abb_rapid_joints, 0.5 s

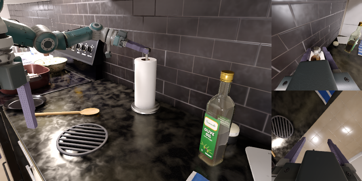R joints 85 5 -79 94 -94 101 -92, 294 23 230, 0 0 -100, 0 -100 0, 80. L joints 39 54 23 39 78 -55 -63, 468 590 281, 94 6 -33, 6 -100 0, 43. Torso joints 729. Camera 555 -212 436, -15 91 -39, 99 16 0
T_ROB_R: MoveAbsJ [85.1,4.9,-79.1,93.6,-94.3,100.7,-92.1], vmax, fine, tool0;
T_ROB_R: g_MoveTo 80.0;
T_ROB_L: MoveAbsJ [38.6,53.7,23.2,39.4,77.9,-55.2,-62.9], vmax, fine, tool0;
T_ROB_L: g_MoveTo 42.7;
Set_torso [728.8];

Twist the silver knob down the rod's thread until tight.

T_ROB_R: MoveAbsJ [85.1,4.9,-79.1,93.6,-94.3,100.7,-92.2], vmax, fine, tool0;
T_ROB_L: MoveAbsJ [24.4,48.5,26.3,63.3,58.7,-45.4,-31.7], vmax, fine, tool0;
T_ROB_L: g_MoveTo 43.4;
